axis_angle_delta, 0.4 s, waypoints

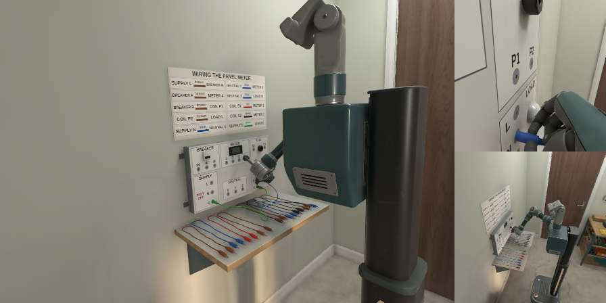R 601 -328 112, 63 -21 -75, 0 -96 27, 0, tips 16 36 105, 18 57 109, 7 45 63, -10 43 56, -22 42 51. Base. Camera -235 580 474, 76 -63 -15, -64 -76 -6

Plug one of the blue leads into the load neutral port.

position: -0.2 0.0 0.3; rotation: 0.36 -0.15 0.92 0.1; gripper: 0.0; thumb: 0.2 -0.3 0.1; index: 0.0 0.4 -0.2; middle: 0.0 -0.2 1.1; ring: 0.0 -0.2 0.8; little: 0.1 -0.3 0.7
base: 0.0 0.0 0.0
